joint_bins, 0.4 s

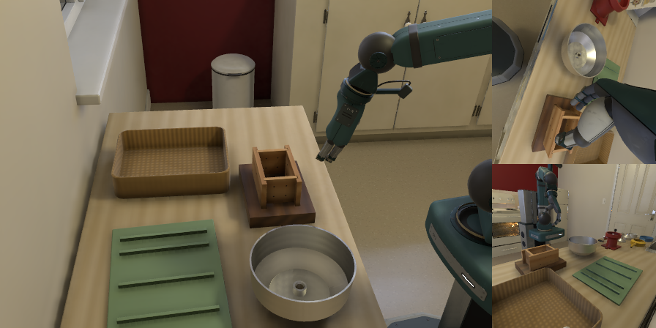R joints 27 -18 126 52 -83, 350 -183 236, -10 -62 -78, 63 57 -53, 60, tips 15 9 124, 21 84 125, 4 84 125. Torso joints 480. Base. Camera 774 697 853, -20 -79 -58, -97 24 1

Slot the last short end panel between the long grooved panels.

done
